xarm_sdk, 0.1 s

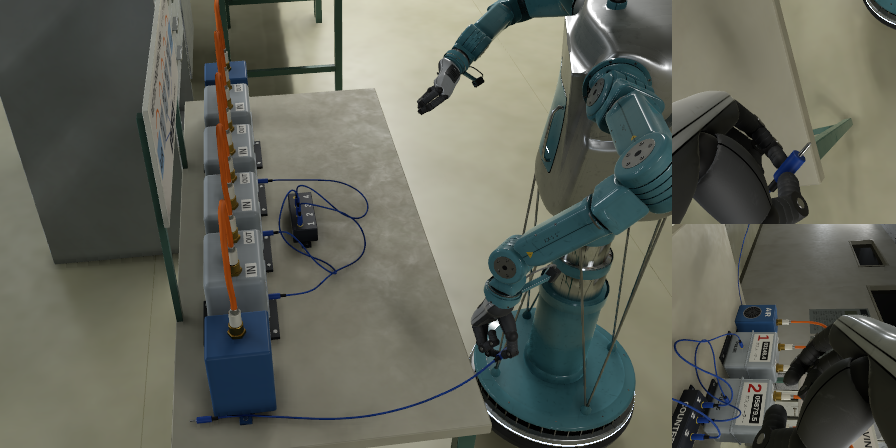R 442 -70 261, 70 25 -66, -10 96 26, 13, tips 18 27 106, 17 67 107, 7 44 74. L 215 552 119, -33 50 -80, -65 49 58, 1, tips 18 -35 106, 19 -57 107, 6 -45 63. Base. Camera 339 1520 1204, 14 -76 -63, -98 -18 -1
right.set_servo_cartesian([441.6, -69.8, 260.7, 158.6, 44.4, 170.5])
right.set_gripper_position(112)
right.move_thumb(17.8, 27.5, 106.0)
right.move_index(17.3, 66.6, 107.3)
right.move_middle(6.6, 43.8, 73.9)
left.set_servo_cartesian([215.3, 552.2, 119.0, 143.9, 9.3, -134.1])
left.set_gripper_position(6)
left.move_thumb(17.7, -35.1, 105.6)
left.move_index(18.5, -56.8, 107.3)
left.move_middle(6.4, -44.8, 62.5)
base.move(0.0, 0.0, 0.0)

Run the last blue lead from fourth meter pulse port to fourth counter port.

right.set_servo_cartesian([441.7, -69.9, 260.5, 158.6, 44.4, 170.5])
right.set_gripper_position(116)
right.move_thumb(17.7, 27.5, 105.9)
right.move_index(17.6, 65.8, 107.2)
right.move_middle(6.6, 43.8, 74.1)
left.set_servo_cartesian([195.5, 590.5, 130.7, 134.9, 9.0, -133.1])
left.set_gripper_position(0)
left.move_thumb(19.6, -42.2, 102.6)
left.move_index(20.5, -48.8, 102.3)
left.move_middle(6.4, -44.8, 62.4)
